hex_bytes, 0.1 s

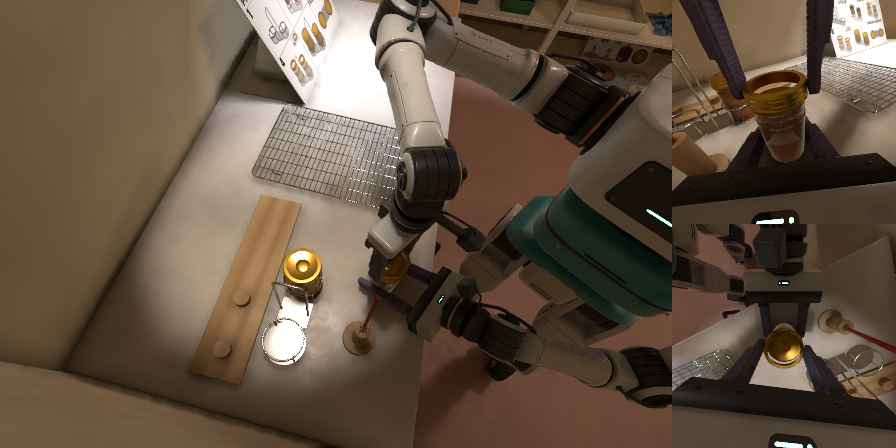R 122 590 250, 0 100 0, -74 0 -68, 72. L 106 680 264, -72 37 58, 63 0 78, 61. Base. Camera 1621, 3 88 48, 100 -4 0

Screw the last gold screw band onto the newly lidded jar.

8008008008008008008318008008008008008009A0800800800
